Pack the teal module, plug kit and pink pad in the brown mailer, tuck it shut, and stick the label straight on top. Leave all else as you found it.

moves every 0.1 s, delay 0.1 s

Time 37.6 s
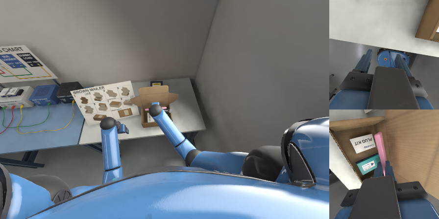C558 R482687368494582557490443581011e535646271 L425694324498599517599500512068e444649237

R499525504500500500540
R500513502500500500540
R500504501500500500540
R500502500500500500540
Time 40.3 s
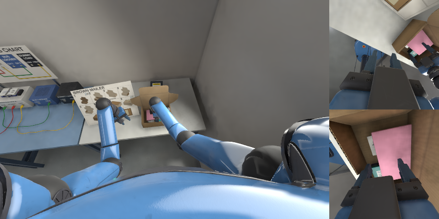C558 R483707364499600509488491599075e525636292 L432682342526597506580476555040e437645264

R504459496499500501500 L508487518497486488500
R512460491498499505500 L508487518496487488500
R520462489498499509500 L508487518495487488500
R528466496497500512500 L508487518494488488500
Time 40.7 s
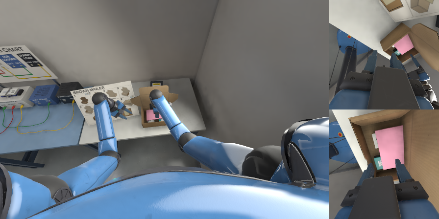C558 R485689362495600508488492599056e528638289 L436677351541591509561466571040e434643271

R532470505496500514500 L508487517493488489500
R534474512496499516500 L507487517492489489500
R534479517496499516500 L507487518492490489500
R534481520496499516500 L507486518491490489500
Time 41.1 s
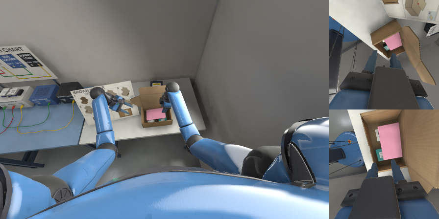C558 R498676363474597503489494599040e538640289 L439671358555583508541466585040e430639279

R533481521496499516500 L507486518489490489500
R533482522496500516500 L507486518488490490500
R533484524496500516500 L508486518488491491500
R532489528497500516500 L508486518489491491500
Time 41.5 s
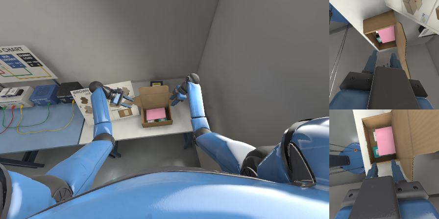C558 R513668372451587497489497599040e547637297 L442665366567575504522476594040e427633289

R529495532497499514500 L507486519490491491500
R522503532497499511500 L506487518491491492500
R515509531498500508500 L505489516493491493500
R510510525499501506500 L505489516494490492500
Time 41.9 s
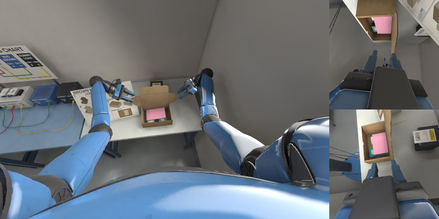C558 R525666386434574492487500599040e556626311 L445659375575566502506490599040e425625297

R505505512 L505487518494488491500
L505488516494489492500
L503492508497494496500
hold
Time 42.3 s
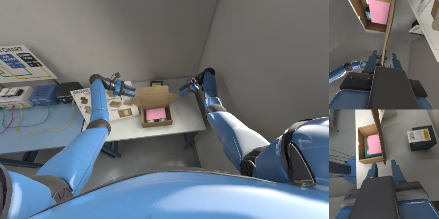C558 R528668392430570491488500599040e559619318 L448654382582557509490500599040e424622300

hold
hold
R490511499 L513500502
R479521498 L527500504
